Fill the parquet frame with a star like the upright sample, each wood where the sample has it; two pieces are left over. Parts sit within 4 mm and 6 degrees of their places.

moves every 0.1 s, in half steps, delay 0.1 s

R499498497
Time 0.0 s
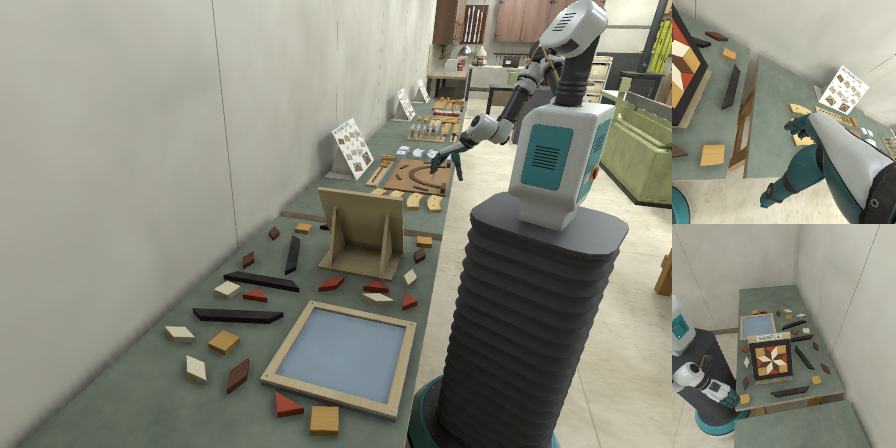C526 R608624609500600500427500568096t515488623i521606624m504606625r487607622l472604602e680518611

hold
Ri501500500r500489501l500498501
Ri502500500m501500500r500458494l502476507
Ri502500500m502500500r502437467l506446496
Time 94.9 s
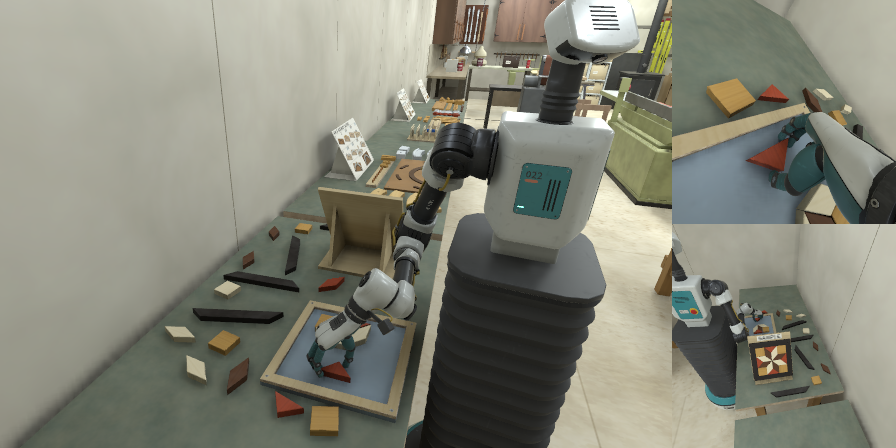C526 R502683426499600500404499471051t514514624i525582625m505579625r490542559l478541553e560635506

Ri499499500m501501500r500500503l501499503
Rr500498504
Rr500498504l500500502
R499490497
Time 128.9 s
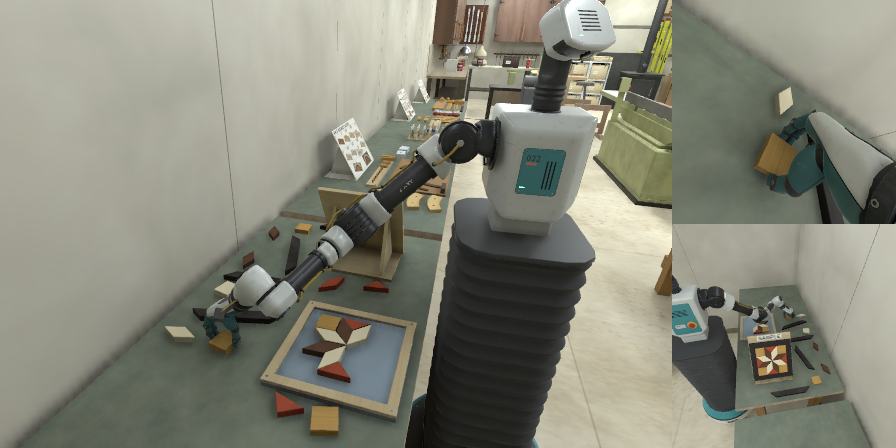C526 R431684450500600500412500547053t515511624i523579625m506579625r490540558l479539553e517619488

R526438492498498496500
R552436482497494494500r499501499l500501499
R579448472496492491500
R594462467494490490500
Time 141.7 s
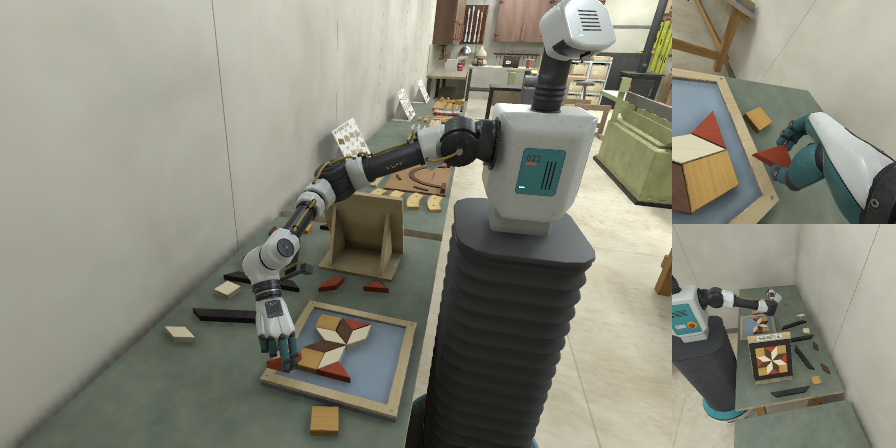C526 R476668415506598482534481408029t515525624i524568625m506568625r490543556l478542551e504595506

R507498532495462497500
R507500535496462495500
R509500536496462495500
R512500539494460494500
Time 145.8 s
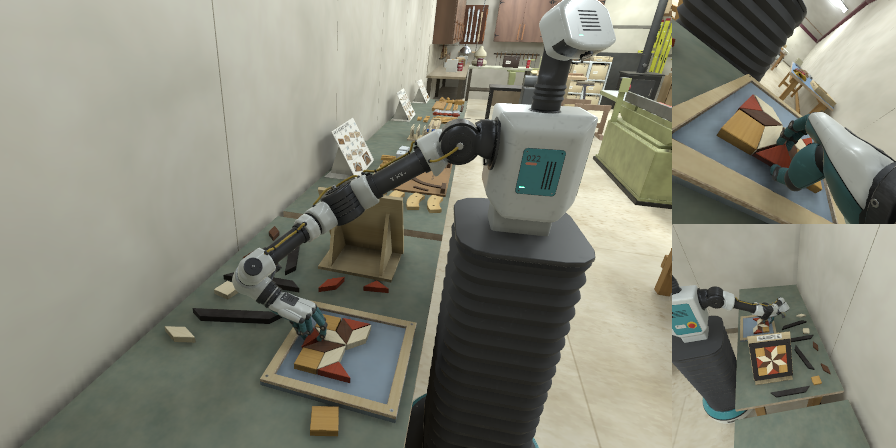C526 R489681450533594489589465470029t515524624i524568625m506568625r490543556l478542551e509607497

Rt500497500i500503500m500503500
Rt500496500i500504500m500504500
hold
Rt500499500r500499502l500499501
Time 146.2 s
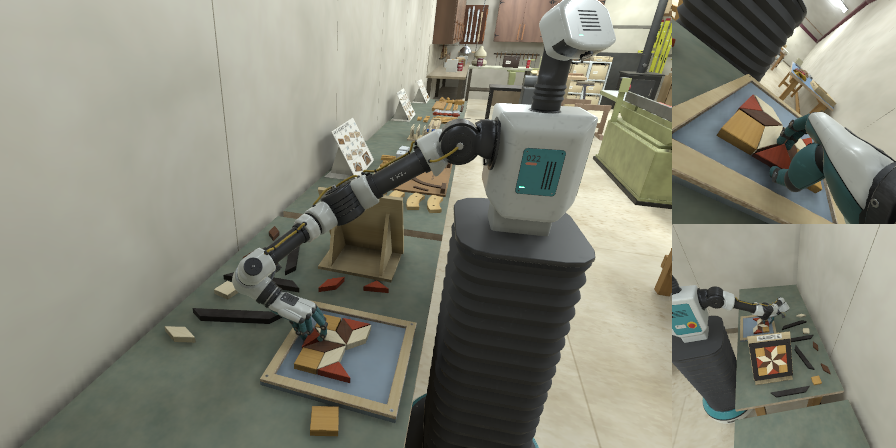C526 R489681450533594489589465470034t515522625i524571625m506571626r490543556l478542551e509607497

Rr500497503l500500503
R504496500m500501500r500498506l500499504
hold
R507496500r500500503l501497504
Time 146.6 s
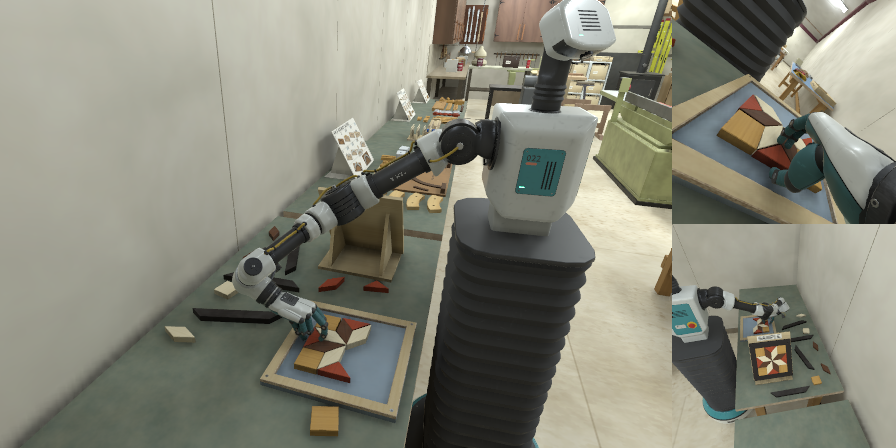C526 R489681450533594489589465470038t515520625i524573626m506573626r490540559l478541554e509607497

R511494497r500500502l501498503
R514494496r500500502l501499503
R510488499r500500502
R504482500r500500502
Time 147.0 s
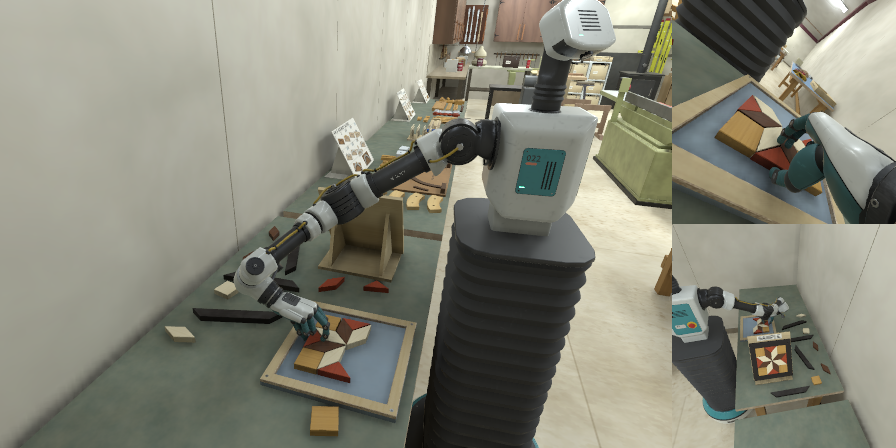C526 R490681450533594489589465471038t515520625i524573626m506574626r490540563l479539558e509607498

R501474498r500500502l500500501
R502470492502500501500
R505460475503500502500
R508450456505502503500
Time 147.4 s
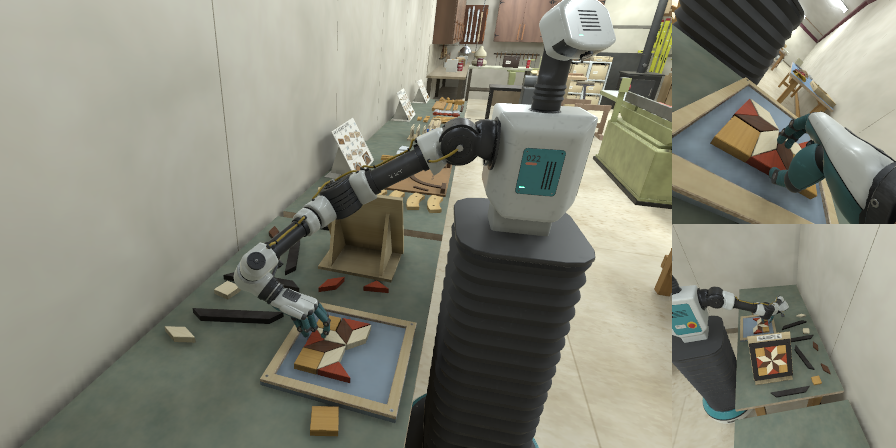C526 R490677449533594489589465470038t515520625i524573626m506574626r490540566l479539559e508604501

R510436436507504504500
R510428424509504505500
R510420420509504505500
R512418421507504504500
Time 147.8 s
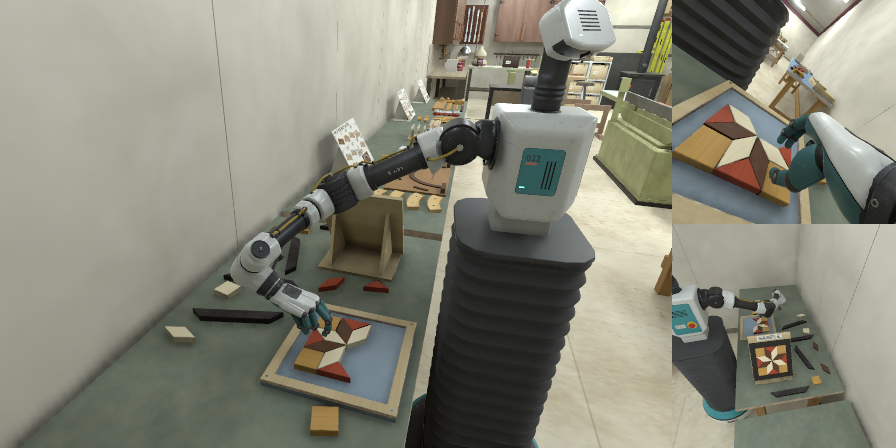C526 R491668441531595492589468468038t515520625i524573626m506574626r490540566l479539560e505600500

R512416424507504504500
R515412428504502505500
R515408432504502505500
R515406439501502505500
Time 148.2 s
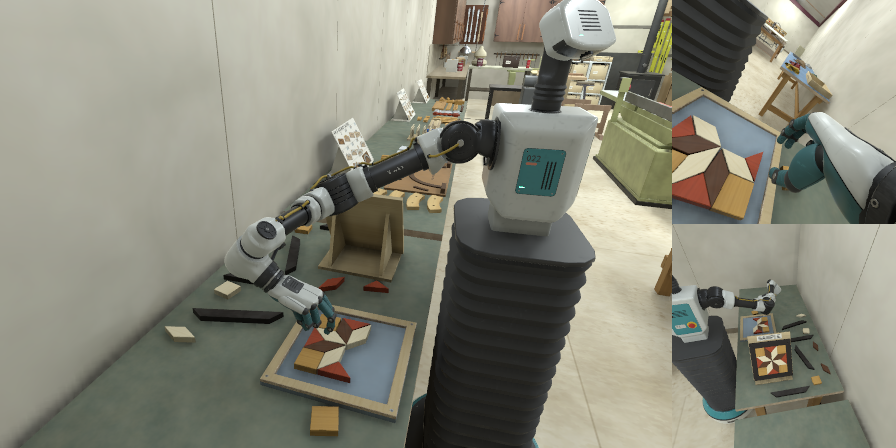C526 R493650423527596497589474464038t515520625i524573626m506574626r490540566l479539560e504599493

R515404446501504505500
R517400452499502506500
R517396459497502505500
R519394467
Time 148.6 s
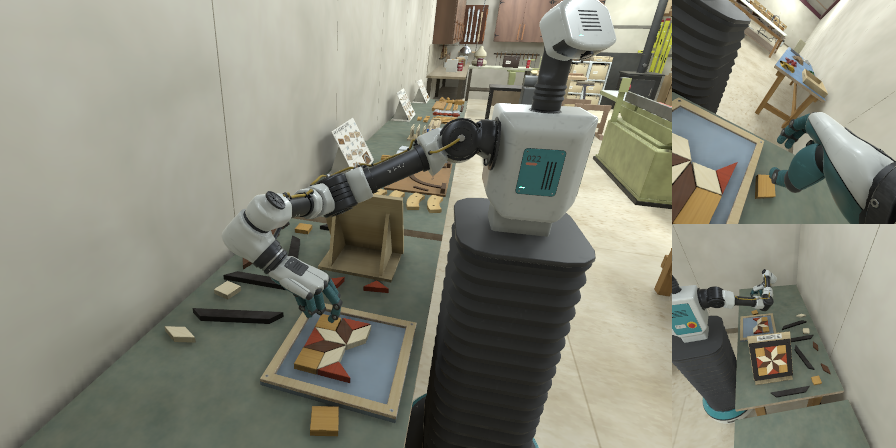C526 R496631412523597498590478462038t515520625i524573626m506574626r490540566l479539560e503597486

R520392477495500504500
R520392486494500503500
R517408494494500503500
R514430499495498501500
